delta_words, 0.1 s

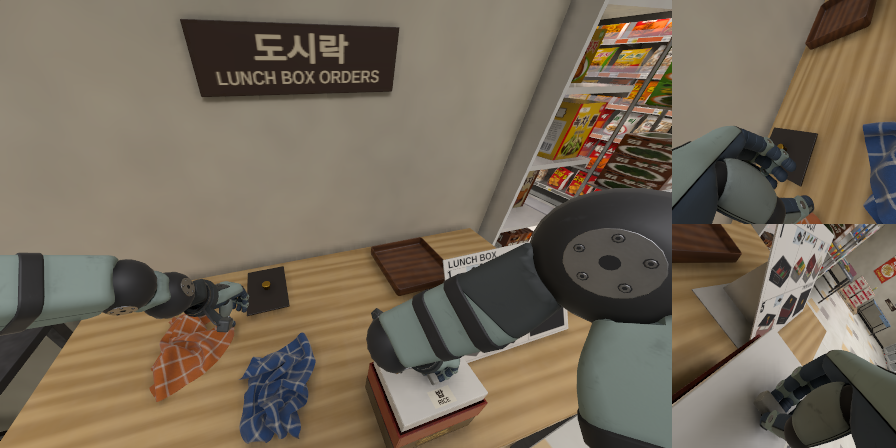R 193 523 248, -1 100 -1, 94 1 33, 8, tips 11 28 104, 17 49 105, 3 49 105, -11 48 102. L -225 477 340, 1 100 -1, -23 -1 -97, 26, tips 12 -20 105, 18 -59 105, 3 -59 105, -11 -59 102. Base. Camera 696, 0 56 83, 100 0 0

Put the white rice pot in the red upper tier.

R down 14 tipaway 0 close 8t501533483i500479489m501491495r501495498 L right 0 tipaway 0 close 1t500501500i500500500 B500500500
